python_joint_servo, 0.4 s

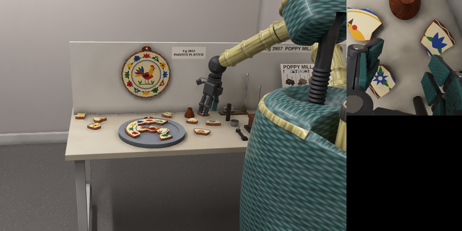R joints 132 30 21 89 -46 -46 2, 861 -335 58, 16 4 -99, 35 -94 2, 70. Torso joints 487. Base. Camera -505 822 711, 76 -53 -36, -56 -83 4
arm.servo_j([2.304, 0.521, 0.365, 1.554, -0.806, -0.808, 0.032])
arm.gripper.move(0.070)
torso.move(0.487)
base.move(0.000, 0.000, 0.000)

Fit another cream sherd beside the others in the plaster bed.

arm.servo_j([2.228, 0.518, 0.363, 1.401, -0.741, -0.830, 0.058])
